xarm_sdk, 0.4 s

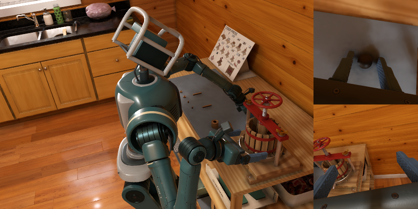R 353 -330 438, 87 39 -31, 41 -91 0, 110. L 573 350 30, 50 9 -86, 17 -99 0, 44. Base. Camera 131 -982 1047, -6 83 -55, 99 0 -10
right.set_servo_cartesian([353.0, -329.8, 438.5, 179.6, -71.7, 24.7])
right.set_gripper_position(850)
left.set_servo_cartesian([573.2, 350.2, 29.8, -179.9, -30.2, 9.8])
left.set_gripper_position(337)
base.move(0.0, 0.0, 0.0)

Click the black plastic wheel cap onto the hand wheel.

right.set_servo_cartesian([352.9, -329.9, 438.5, 179.6, -71.7, 24.7])
left.set_gripper_position(28)
